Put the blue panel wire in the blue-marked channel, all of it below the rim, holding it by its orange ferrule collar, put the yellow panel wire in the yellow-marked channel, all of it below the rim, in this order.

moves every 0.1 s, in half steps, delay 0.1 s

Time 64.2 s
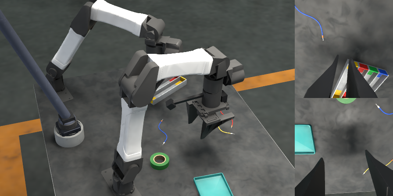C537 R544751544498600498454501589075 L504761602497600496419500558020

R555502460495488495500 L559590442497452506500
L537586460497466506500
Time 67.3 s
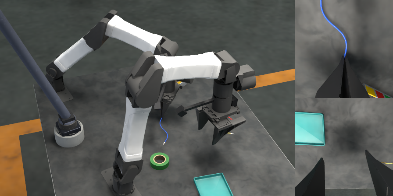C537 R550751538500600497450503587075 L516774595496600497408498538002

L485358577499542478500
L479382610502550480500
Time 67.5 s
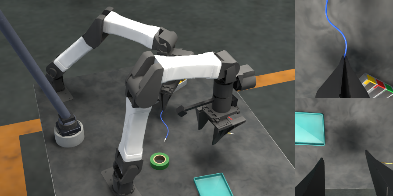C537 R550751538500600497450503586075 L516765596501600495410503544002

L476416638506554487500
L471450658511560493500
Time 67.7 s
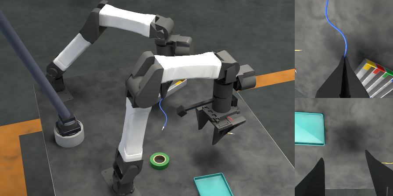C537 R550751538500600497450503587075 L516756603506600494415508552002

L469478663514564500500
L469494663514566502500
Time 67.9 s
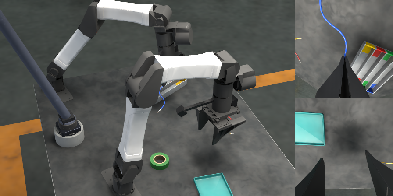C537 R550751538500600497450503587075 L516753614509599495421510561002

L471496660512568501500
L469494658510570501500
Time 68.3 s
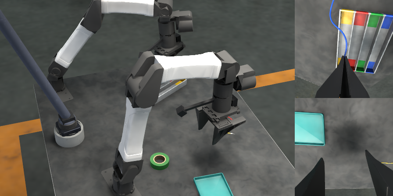C537 R550751538500600497450503587075 L515754637507600497439506579002

L466516619501560508500
L472524599499554510500
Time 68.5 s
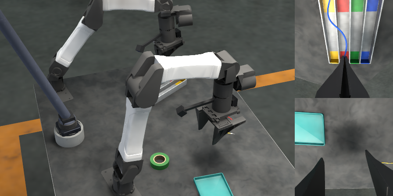C537 R550751538500600497450503587075 L514755647506600498449505586002

L481530574497544508500
L490538553495534505500
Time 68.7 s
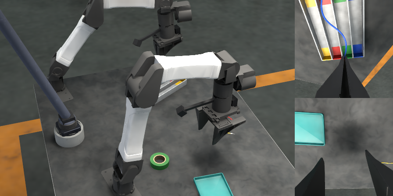C537 R550751538500600497450503587075 L512755655506600498459504591002

L495536530
L498532514
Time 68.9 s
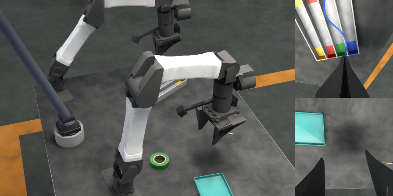C537 R550751538500600497450503587075 L512756659505600498465504594002

hold
hold
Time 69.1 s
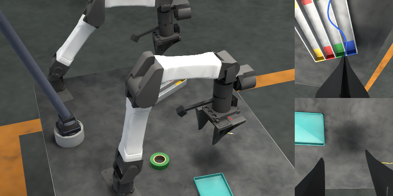C537 R550751538500600497450503587075 L511756660505600497468504595002

hold
L502528500
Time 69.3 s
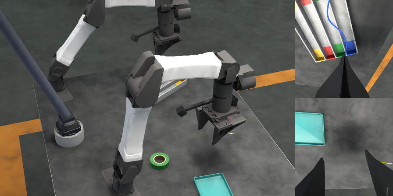C537 R550751538500600497450503587075 L511756660505600497469504595002

hold
hold
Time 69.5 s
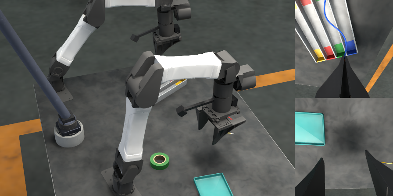C537 R550751538500600497450503587075 L511756660505600497470504595002

hold
hold
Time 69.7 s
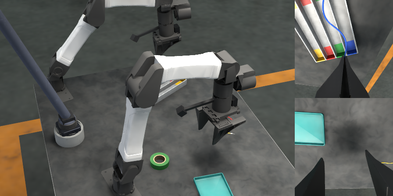C537 R550751538500600497450503587075 L511756660505600497470504595002

L502524502496506500500
L502522504495510495500
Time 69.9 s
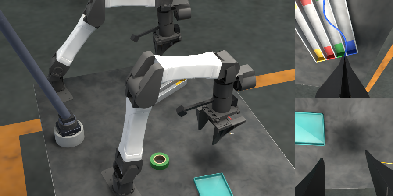C537 R550751538500600497450503587075 L511756660505600497470504595002

L501528506495512493500
L503530508495512491500
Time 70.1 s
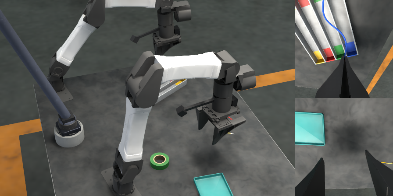C537 R550751538500600497450503587075 L511759660504600497471505596002

L507536509
L509542511497506490500
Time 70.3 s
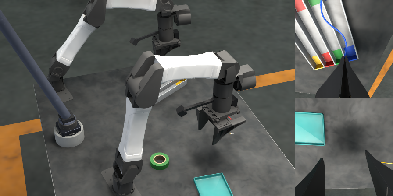C537 R550751538500600497450503587075 L510762661503600495474505596002

L514552514497504492500
L524556521497504492500
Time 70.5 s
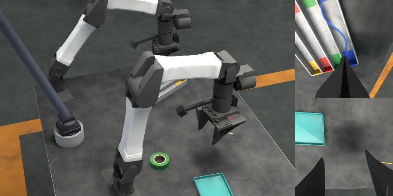C537 R550751538500600497450503587075 L509767661502600495475505597002

L533552524
L535550524497502492500
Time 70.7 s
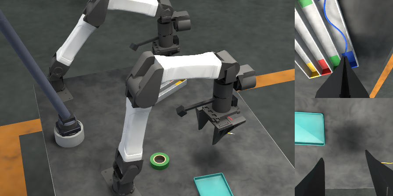C537 R550751538500600497450503587075 L510769662503600495475506597002

L526550517
hold
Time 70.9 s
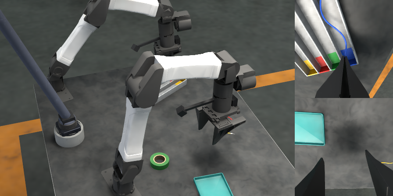C537 R550751538500600497450503587075 L512771664505600495475506597002

L515524506
hold
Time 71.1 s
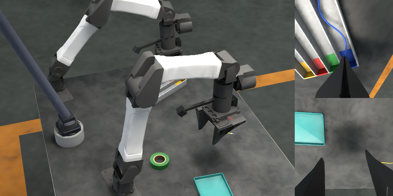C537 R550751538500600497450503587075 L513773664505600495475506597002

hold
L507510507500492496500
L505506511505484495500
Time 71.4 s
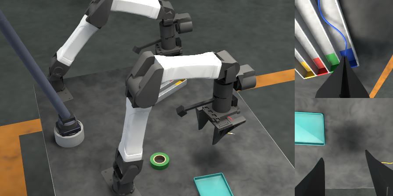C537 R550751538500600497450503587075 L513773664505600495476506597002

L503508512505472495500
L499512512506462497500
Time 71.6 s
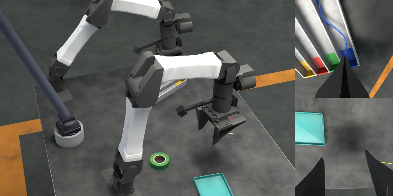C537 R550751538500600497450503587075 L514774664506600495474506596002

L498514514506454499500
L502514514506452497500
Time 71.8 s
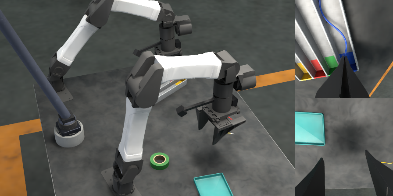C537 R550751538500600497450503587075 L513776664505600495469506595002

L504514515506456497500
L505516513506462499500
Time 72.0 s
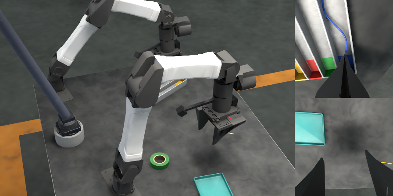C537 R550751538500600497450503587075 L513777664505600496460505592002

L505510513
L505506511504480496500
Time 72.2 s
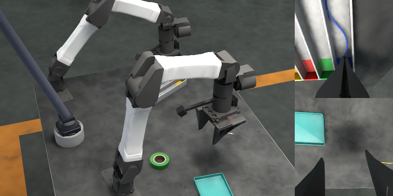C537 R550751538500600497450503587075 L512779665504600497451504587002

L503504510
hold
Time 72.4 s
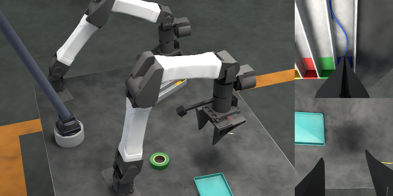C537 R550751538500600497450503587075 L513779665505600498448504586002

hold
L501500512504494496510
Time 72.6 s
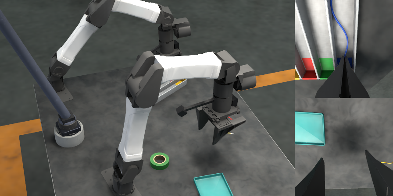C537 R550751538500600497450503587075 L513779665505600498447504585002

L501500512504494498506
hold
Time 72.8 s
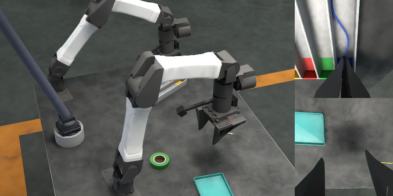C537 R550751538500600497450503587075 L513779665505600498447504585012

hold
hold
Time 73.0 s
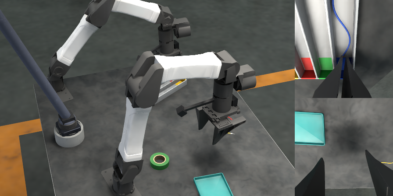C537 R550751538500600497450503587075 L513780665505600498446504584006

hold
R517510526500508496489 L501472510504496496500
R519516559502518496478 L499446510504498496500
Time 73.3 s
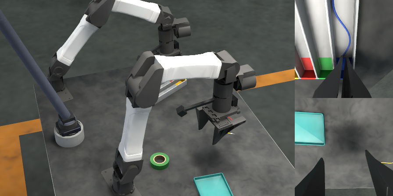C537 R550751538500600497450503586075 L513780665505600498446504584006

R518526603504534496500 L497414510502500496500
R516532641504546498489 L493382511
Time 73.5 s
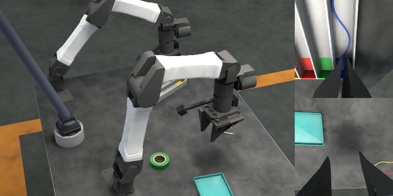C537 R550751540499600497451503587053 L513779665504600498446504584006

R512538658504556498500 L478360518498502496500
R507540664502564500489 L451354526496502500540
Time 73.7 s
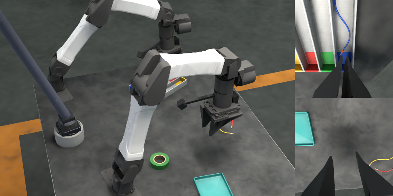C537 R551753550499600497459503591042 L514773665505600498446504584006

R503540659502568502500 L415368540493504505540
R501542659500570504489 L385392553491504509540
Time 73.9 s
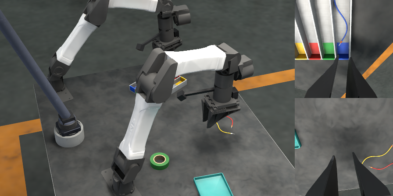C537 R551756561498600496470503595031 L512765667506600498446505584030

R501544659500572504500 L368418561491504511534
R500550657500572504500 L364438565493506511500
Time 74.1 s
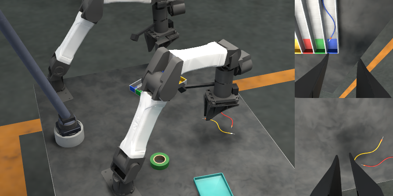C537 R553759572499600497483503598020 L505758672504600497446505584063

R498564641502568504500 L368456561
R498576619502562504500 L387466555497510510500
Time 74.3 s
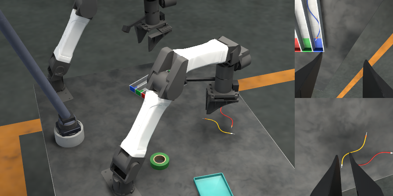C537 R554762584500600498497502600020 L496754678502600497444504583075

R495584580499548506500 L414474548502510504500
R500584552500536504500 L439478543506510499500
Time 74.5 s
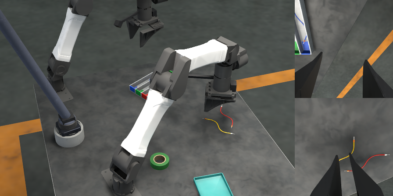C537 R553767591498600497510503599020 L489752683500600496445503583075

R504566535 L460482530
L476486519
